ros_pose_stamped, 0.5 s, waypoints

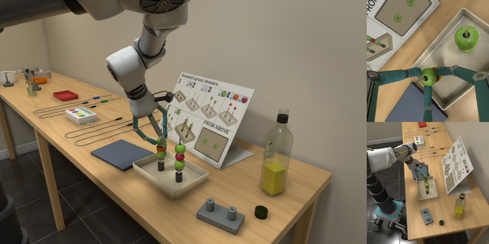R 489 58 115, 37 26 -89, -74 -50 -46, 30, tips 0 -21 199, 18 11 199, -19 11 199. Camera 288 -672 474, 33 87 -36, 93 -36 0
pose: {position: {x: 0.4890, y: 0.0575, z: 0.1149}, orientation: {x: -0.860, y: 0.454, z: -0.108, w: 0.208}}
gripper: {position: 0.0295}
thumb: {thumb_x: 0.0000, thumb_y: -0.0205, thumb_z: 0.1988}
index: {index_x: 0.0182, index_y: 0.0114, index_z: 0.1988}
middle: {middle_x: -0.0187, middle_y: 0.0106, middle_z: 0.1995}

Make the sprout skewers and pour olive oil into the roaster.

pose: {position: {x: 0.4891, y: 0.0575, z: 0.1148}, orientation: {x: -0.860, y: 0.454, z: -0.108, w: 0.208}}
gripper: {position: 0.0426}
thumb: {thumb_x: 0.0000, thumb_y: -0.0277, thumb_z: 0.1998}
index: {index_x: 0.0242, index_y: 0.0140, index_z: 0.1998}
middle: {middle_x: -0.0237, middle_y: 0.0137, middle_z: 0.1995}
